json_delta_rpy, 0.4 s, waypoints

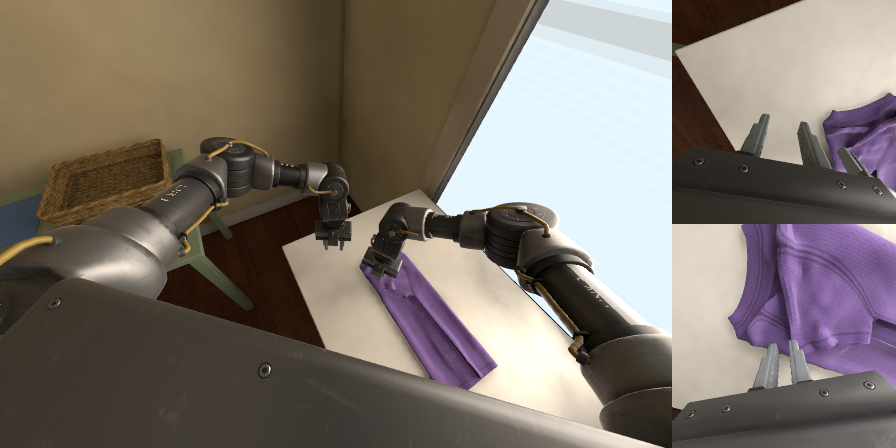R 459 -44 48, 0 0 -100, -23 -97 0, 15. L 498 121 106, 0 0 -100, 20 -98 0, 40. Base. Head 14 54. Camera 121 18 785, 56 14 -81, 25 -97 0

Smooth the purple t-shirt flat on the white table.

{"right": {"position": {"x": -3.7, "y": -6.7, "z": 43.1}, "rotation": {"roll": 0.0, "pitch": -0.1, "yaw": 4.3}}, "left": {"position": {"x": -0.1, "y": -0.1, "z": 0.2}}}
